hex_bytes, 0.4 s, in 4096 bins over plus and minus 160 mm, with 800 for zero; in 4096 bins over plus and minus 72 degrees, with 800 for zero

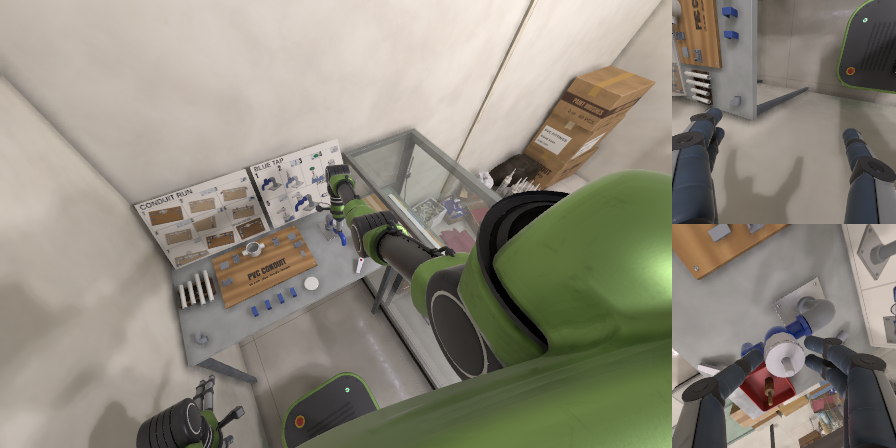R 8 843 631, -2 98 17, -9 -17 98, 44, tips 0 -31 146, 12 30 146, -12 30 146. L -295 788 3, -21 90 38, 43 43 -79, 126, tips 0 75 145, 12 -74 147, -12 -74 147. Camera 983, 0 80 59, 100 0 0

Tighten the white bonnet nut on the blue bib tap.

7EF8077FF7FA8F1287A64800800800800800800800800800800800800800800800000800800800800800800800800800
